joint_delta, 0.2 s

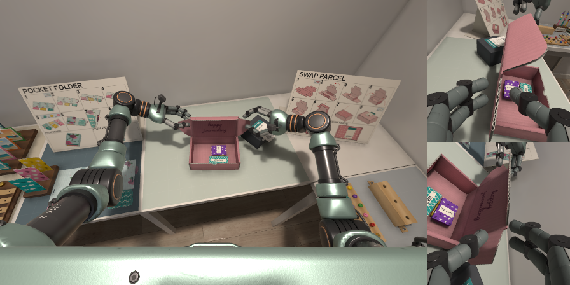R joints 13 15 95 71 -73 -33, 578 -134 1015, 42 80 -43, 58 12 80, 26, tips 0 -22 145, 12 21 146, -12 20 146. L joints 36 9 56 71 -92 7, 611 114 981, 6 -89 -45, -99 -11 9, 26, tips 0 22 145, 12 -21 146, -12 -21 147. Torso joints 796. Base. Head 0 56. Camera 124 -1 1545, 56 0 -83, 0 -100 0

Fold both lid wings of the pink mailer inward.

R566482476380389664501t500501500i500500500m500500500 L513497507447478499501t500500500i500500500m500500500 B500500500
